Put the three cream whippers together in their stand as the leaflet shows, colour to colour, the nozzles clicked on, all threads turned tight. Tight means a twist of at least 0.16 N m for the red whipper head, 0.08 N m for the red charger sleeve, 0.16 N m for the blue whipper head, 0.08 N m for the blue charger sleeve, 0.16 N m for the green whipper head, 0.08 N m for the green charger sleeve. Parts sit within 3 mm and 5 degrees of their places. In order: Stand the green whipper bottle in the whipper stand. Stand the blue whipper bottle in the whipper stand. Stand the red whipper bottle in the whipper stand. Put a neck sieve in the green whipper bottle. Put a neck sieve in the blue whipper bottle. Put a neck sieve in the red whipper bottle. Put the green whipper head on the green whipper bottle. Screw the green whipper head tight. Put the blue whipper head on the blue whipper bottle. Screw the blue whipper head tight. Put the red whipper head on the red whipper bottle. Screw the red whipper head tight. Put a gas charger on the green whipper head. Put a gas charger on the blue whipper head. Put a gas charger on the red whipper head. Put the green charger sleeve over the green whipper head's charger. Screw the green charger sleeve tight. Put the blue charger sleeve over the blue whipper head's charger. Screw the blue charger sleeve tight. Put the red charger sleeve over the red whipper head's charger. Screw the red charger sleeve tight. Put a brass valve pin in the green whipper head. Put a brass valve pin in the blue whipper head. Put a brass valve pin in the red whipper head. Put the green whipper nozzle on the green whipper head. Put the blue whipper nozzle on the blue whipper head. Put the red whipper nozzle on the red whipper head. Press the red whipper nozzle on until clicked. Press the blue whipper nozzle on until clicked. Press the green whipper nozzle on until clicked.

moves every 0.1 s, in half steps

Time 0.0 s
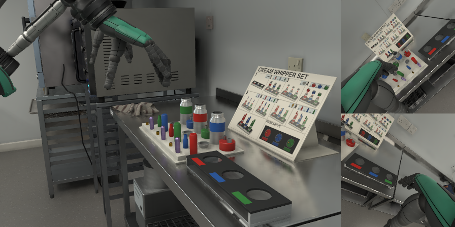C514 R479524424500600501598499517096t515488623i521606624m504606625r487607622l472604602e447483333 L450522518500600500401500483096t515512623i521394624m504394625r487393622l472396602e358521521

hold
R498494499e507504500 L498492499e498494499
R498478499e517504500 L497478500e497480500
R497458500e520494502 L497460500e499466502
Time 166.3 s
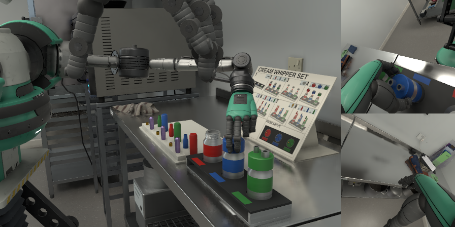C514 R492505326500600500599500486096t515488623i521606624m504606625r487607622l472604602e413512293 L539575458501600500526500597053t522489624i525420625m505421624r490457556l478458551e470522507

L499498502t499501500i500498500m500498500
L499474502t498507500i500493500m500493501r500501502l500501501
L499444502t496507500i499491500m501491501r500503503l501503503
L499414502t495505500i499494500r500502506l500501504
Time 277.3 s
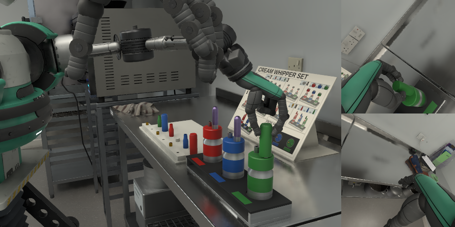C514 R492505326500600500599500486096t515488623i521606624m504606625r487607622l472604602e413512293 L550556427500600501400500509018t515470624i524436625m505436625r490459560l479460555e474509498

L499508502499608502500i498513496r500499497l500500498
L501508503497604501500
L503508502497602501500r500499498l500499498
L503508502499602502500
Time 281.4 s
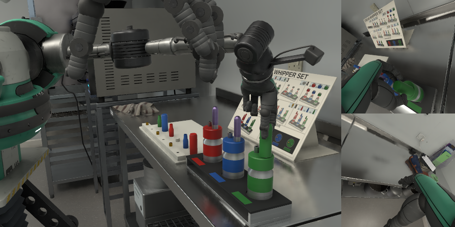C514 R492506326500600500599500486096t515488623i521606624m504606625r487607622l472604602e412511293 L550555427501600500462501408032t515477624i524430625m506429625r491460566l479461559e474509459

L500500500499500502500t500498500i499501500m500501500
L501500498t500495500i499505500m500505500
Lt500495500i500505500
Lt500495500i500505500m500505500
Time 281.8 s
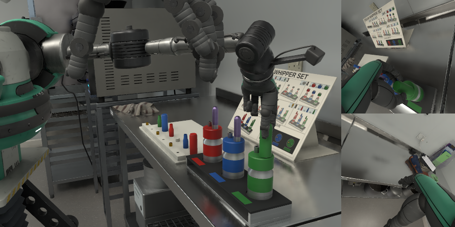C514 R492506326500600500599500486096t515488623i521606624m504606625r487607622l472604602e412511293 L550555427501600500462500408025t515473624i523433626m506433625r491460566l479461559e474509458

Lt500495500i500505500m500505500
L500500500500504500500t500500499i500501500m500501500e502492505
L500502500500522500500t501491497i499505498m500504498r500500499l500500499
L500504500500546500500t502481494i499509497m499508496r500500497l500500497
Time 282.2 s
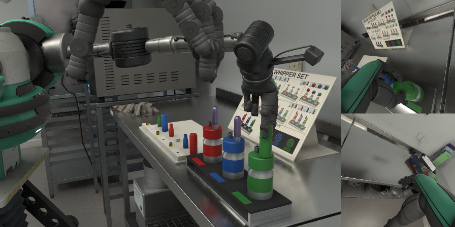C514 R492506326500600500599500486096t515488623i521606624m504606625r487607622l472604602e412511293 L550555427501600500457500410021t515472624i524435626m506435625r491460566l479461559e475508460

L501506503500576500500t502474491i498512496m499511495
L499508502499600502500t502476492r500500497e505492626
L498508503499612502500i498512496r500500497l501499498
L499508502499616502500l501499498
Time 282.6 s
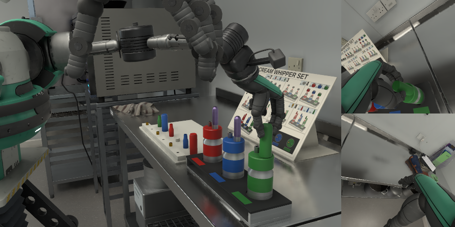C514 R492505326500600500599500486096t515488623i521606624m504606625r487607622l472604602e412511293 L550556427500600500412500452018t516470624i523436625m505436624r491460562l479461556e476507483

L500508500500616500500t501477492r499500497l501499498
L502508501500614500500r499500497l500500498e479516587
L501508503499612502500
L501508503499608502500r500499497l500500498
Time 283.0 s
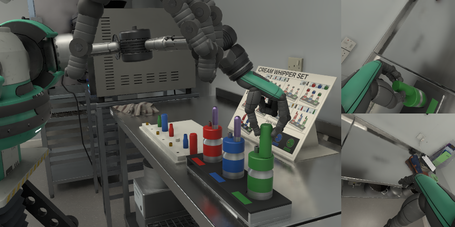C514 R492506326500600500599500486096t515488623i521606624m504606625r487607622l472604602e412511293 L549556427499600501404499528018t515470624i524436625m505436624r490460559l479460554e473509500

L502508501499606502500
L503508502497604501500
L503508502497604501500r500499499l500499499
L503508502500604500500
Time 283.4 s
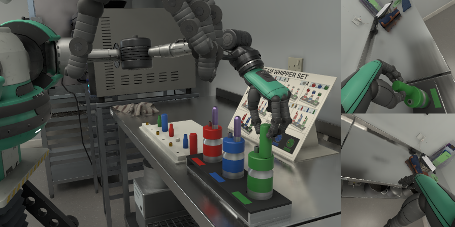C514 R492505326500600500599500486096t515488623i521606624m504606625r487607622l472604602e412511293 L550556427500600501446499584018t515470624i524436625m505436624r490459557l479460552e473516499

L502508501500598500500
L503508499499580502500r500499499l500499499
L501508498499562502500
L500508500499538502500
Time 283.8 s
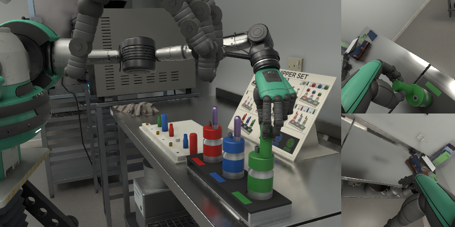C514 R492505326500600500599500486096t515488623i521606624m504606625r487607622l472604602e412511293 L550556427501600501500499600018t515470624i524436625m505436624r490458556l478458551e477515481

hold
hold
hold
L502500501500500500500
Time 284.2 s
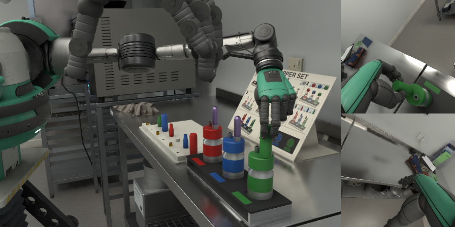C514 R492505326500600500599500486096t515488623i521606624m504606625r487607622l472604602e412511293 L550556427501600500507500600018t515470624i524436625m505436624r490458556l478458551e477514476

hold
hold
hold
hold
L500500500
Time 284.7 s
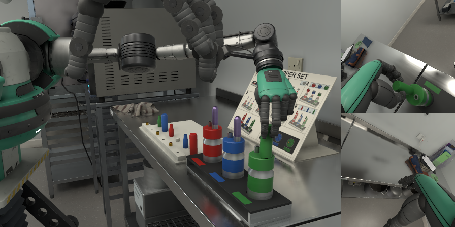C514 R492505326500600500599500486096t515488623i521606624m504606625r487607622l472604602e412511293 L550556427501600500507500600018t515470624i524436625m505436624r490458556l478458551e477514476

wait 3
L500502500t500481494i499510497m500508497
L498506499502500501500t500493498i499504499m500503499
Lt500501500i500499500m500499500
L500504500502496501500t500501500m500499500
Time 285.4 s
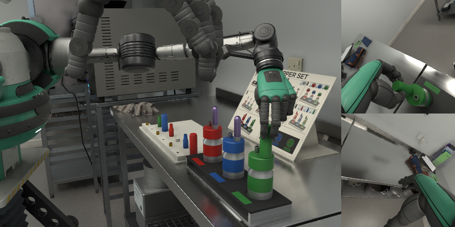C514 R492505326500600500599500486096t515488623i521606624m504606625r487607622l472604602e412511293 L550556427501600501507499600020t515471624i524436625m505435625r490458556l478458551e477513475

L502500501502478501500t500501500i500498500m500498500
L501496503502454501500t500501500i500497500m500497500
L498494503500428500500t500503500i500496500m500496500
L497496501497410501500i500497500m500498500
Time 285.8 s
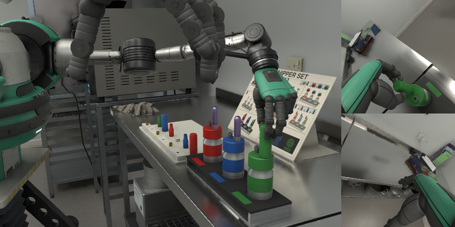C514 R492506326500600500599500486096t515488623i521606624m504606625r487607622l472604602e412511293 L550556427500600502479498598026t515473624i524432625m505432625r490458556l478458551e475517489

L497498498497402501500t500503500m500499500r500501502l500501501e478492584
L496500495499398502500m500499500r500501504l500502504
L496498495500394500500i500499500l501503504e490480531
L497498496500390500500r500501506l501501505
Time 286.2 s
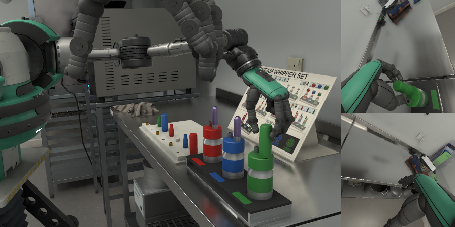C514 R492505326500600500599500486096t515488623i521606624m504606625r487607622l472604602e412511293 L549556427498600501421498561030t515476624i524430625m505431625r490459559l478460554e472515502

L501498498498386499500m501499500
L501498498500384500500t500501500r500501504l500500502
L501498498500382500500l500500502
L499500497502382501500r500500502
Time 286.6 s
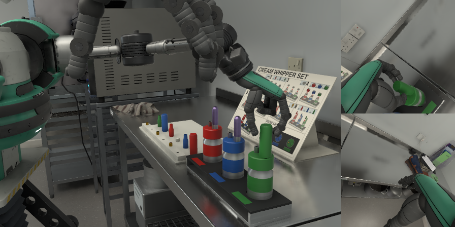C514 R492505326500600500599500486096t515488623i521606624m504606625r487607622l472604602e412511293 L550556427499600499401499488031t515476624i524430625m506430625r490460564l478461557e475512494

L499500497502384501500l500500502e516484390
L499498497502384501500
L498496499502394501500
L497498498502410501500
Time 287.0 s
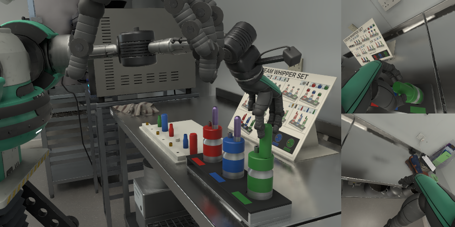C514 R492506326500600500599500486096t515488623i521606624m504606625r487607622l472604602e413512293 L550555427501600499438499422032t515477624i524430625m506430625r490460565l478461559e476510471

L496500500502438501500
L496500500502468501500
hold
hold
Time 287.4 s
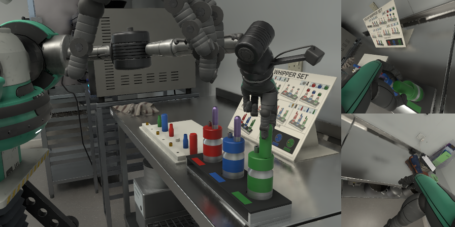C514 R492506326500600500599500486096t515488623i521606624m504606625r487607622l472604602e413512293 L550555427501600500462500407032t515477624i524430625m506430625r490460565l478461559e474510458

hold
Lt500498500i500502500m500502500
L500500500501502503500t500496500i500504500m500504500
Li500504500
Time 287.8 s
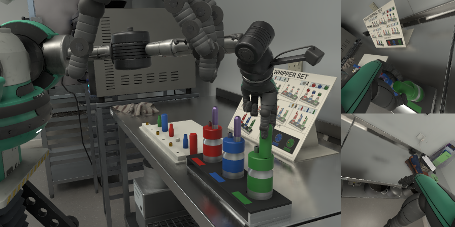C514 R492506326500600500599500486096t515488623i521606624m504606625r487607622l472604602e413512293 L550555427500600500462500408029t515475624i524431625m506431625r490460565l478461559e474510458

Lt500496500i500504500m500504500
Lt500497500i500504500m500504500
L500500500500504500500t500497500i500505500
L500502500500522500500t501500500i500501500m500499500
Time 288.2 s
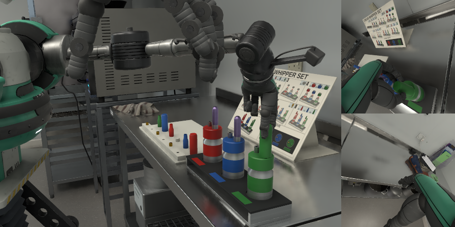C514 R492505326500600500599500486096t515488623i521606624m504606625r487607622l472604602e413512293 L550555427500600500461500408022t515473624i524435626m506435625r490460565l478461559e474510458

L500504500500544500500t501490498i499504499m500503499r500500499l501500499e514498574
L499508502500574500500t502480494i498508497m499507497r500500497l501500497
L499508502500598500500t502475491i498512496m499511496e505494626
L499506502498610499500t502477492r500500497
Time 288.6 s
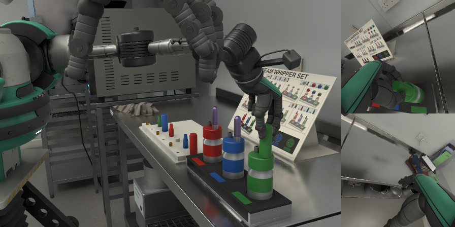C514 R492506326500600500599500486096t515488623i521606624m504606625r487607622l472604602e413512293 L550556427500600501424500435019t516470624i524436625m506436624r491460563l479461557e477510477

L499506502497612501500t501477492i498513496m500511496r500500497l501500498
L499508502499614502500l501499498
L499506502499612502500r500500497l500499498e480516585
L502506501500596500500r499500497l500500498
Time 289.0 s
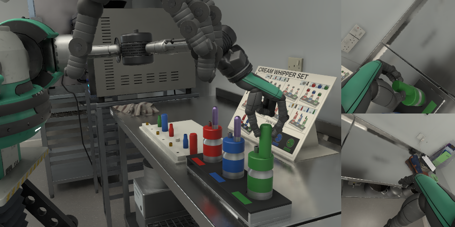C514 R492506326500600500599500486096t515488623i521606624m504606625r487607622l472604602e412511293 L549556427499600501400499507018t515469624i524436625m506436624r491460560l479460554e474511497

L502506501498574499500
L502506501498544499500r500499498l500499498
hold
hold
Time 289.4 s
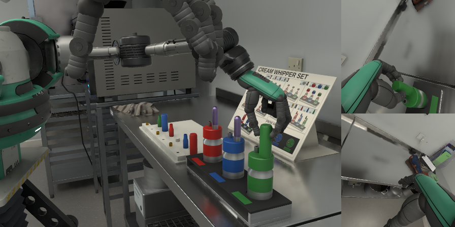C514 R492505326500600500599500486096t515488623i521606624m504606625r487607622l472604602e412511293 L549556427501600500409500541018t515470624i524436625m506436624r490459558l479459552e472513502

Lt501477492r499499499l500499499
hold
L502506501501502503500t502467485i498518493m500516493r499499499
L502506501501504503500t503464483i497519493m500517492r500498499
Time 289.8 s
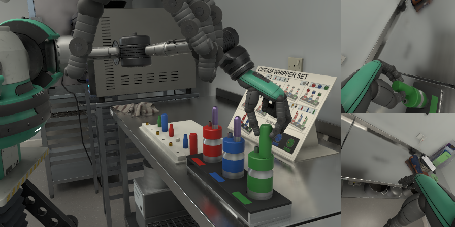C514 R492505326500600500599500486096t515488623i521606624m504606625r487607622l472604602e412511293 L549556427500600500409500542018t514469624i524437625m506436624r490458556l478458551e472514502

L502510501501512503500t503463483i497520493m499518492
L502514501499522502500m499519492
L502516501499530502500t505463483
L501516503501532503500t506463482
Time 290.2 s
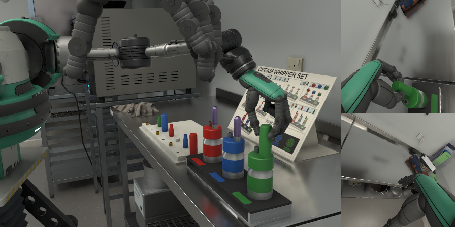C514 R491505326500600500599500486096t515488623i521606624m504606625r487607622l472604602e412511293 L549556427500600500417500556017t512469624i525438625m507436624r490457556l478458551e472515502

L503516504501534503500i496518493
L502516501501534503500
L502516501501534503500
L502516501501534503500
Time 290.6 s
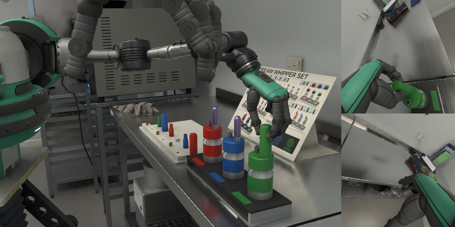C514 R491505326500600500599500486096t515488623i521606624m504606625r487607622l472604602e412511293 L549556427500600500432500574018t513469624i524438625m507436625r490457556l478458551e472517502

L501516503501534503500
L502516501501534503500
L502516501501534503500
L502516501501534503500
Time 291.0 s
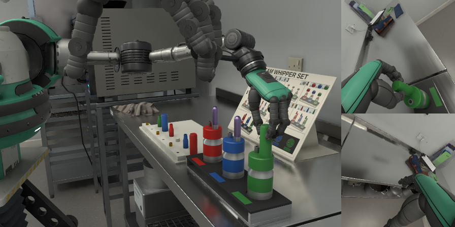C514 R492505326500600500599500486096t515488623i521606624m504606625r487607622l472604602e412511293 L550556427500600500451500587018t514469624i524437625m507436625r490457556l478458551e473519498

L502516501502534501500
L502516501502534501500t507463482i497519492
L502516501501534503500
L500516500503534504500
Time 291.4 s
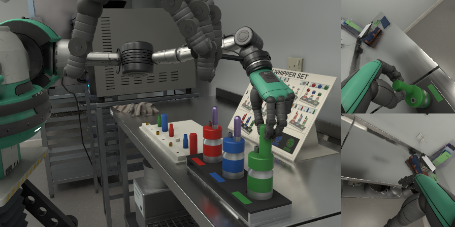C514 R492505326500600500599500486096t515488623i521606624m504606625r487607622l472604602e412511293 L550556427501600500472500596018t518469624i524436625m507436625r490457556l478458551e474519493

L500516500503530504500
L499516502501522503500t501464483i497521492
L499516502501514503500
L499516502502512501500
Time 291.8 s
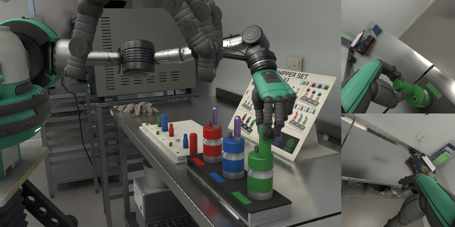C514 R492505326500600500599500486096t515488623i521606624m504606625r487607622l472604602e412511293 L550556427501600500486500599017t519469624i525437625m507437624r490457556l478458551e476518488

L499516502503512502500t499463482i496520492
L499516502503512504500
L503500499500498500500
hold
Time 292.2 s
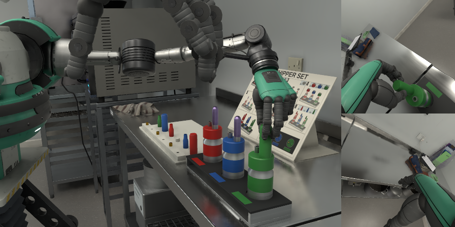C514 R492506326500600500599500486096t515488623i521606624m504606625r487607622l472604602e412511293 L550556427501600501489500599017t518469624i525437625m507437625r490457556l478458551e476517485

Lt499463482
L499502502
hold
hold
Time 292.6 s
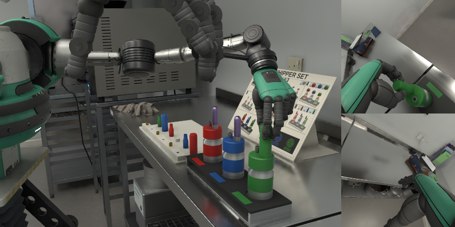C514 R492505326500600500599500486096t515488623i521606624m504606625r487607622l472604602e412511293 L550556427501600500488500599017t517469624i525437625m507436625r490457556l478458551e476518487

L500510500501512503500
L500516500501522503500
L500516500501528503500
L500516500502528501500t499464483
